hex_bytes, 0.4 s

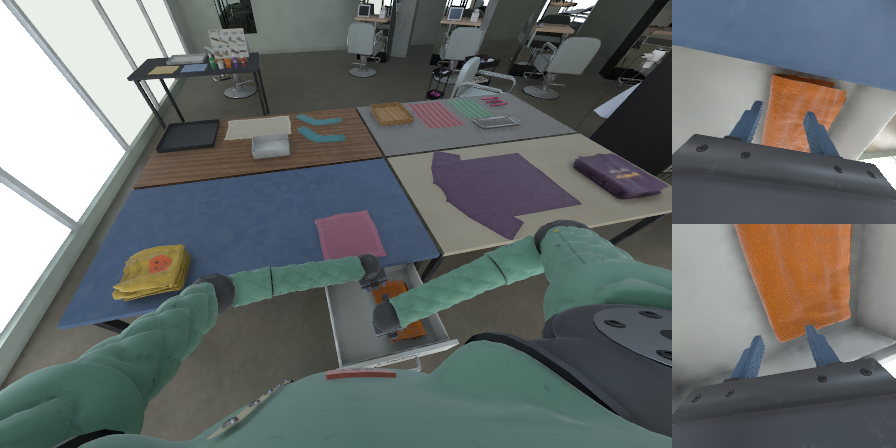R 214 927 232, 27 96 5, 94 -27 20, 58. L 171 927 411, 27 96 5, 94 -27 20, 58. Base. Head -12 50. Camera 1671, 0 77 64, 100 0 0

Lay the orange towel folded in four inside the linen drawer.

8027DF9DB80080080078C8037D99D8800800800788800800800800800
